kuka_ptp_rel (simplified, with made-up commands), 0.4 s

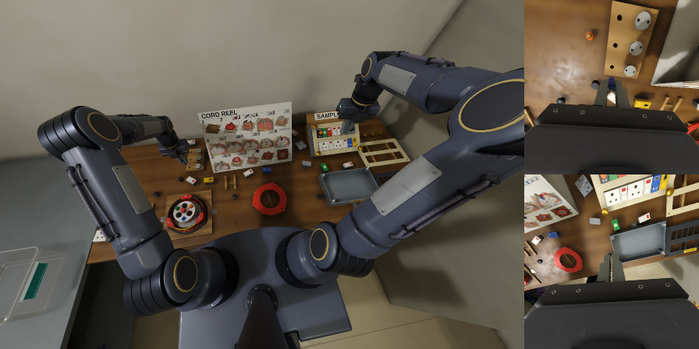R joints 16 15 1 90 -21 71 1, 439 -381 1117, 0 0 -100, -17 -98 0, 3. L joints 5 52 -6 77 -20 49 4, 568 283 900, 1 0 -100, 0 -100 0, 12. Torso joints 591. Base. Camera 40 -11 1588, 49 -8 -87, -16 -99 0

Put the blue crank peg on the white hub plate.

R: PTP_REL {A1 -0.01, A2 0.07, A3 0.00, A4 -0.07, A5 0.00, A6 0.02, A7 0.01}
R: GRIP(6.7)
L: PTP_REL {A1 -1.78, A2 -12.02, A3 -2.32, A4 19.93, A5 -2.02, A6 -7.70, A7 2.50}
L: GRIP(7.9)
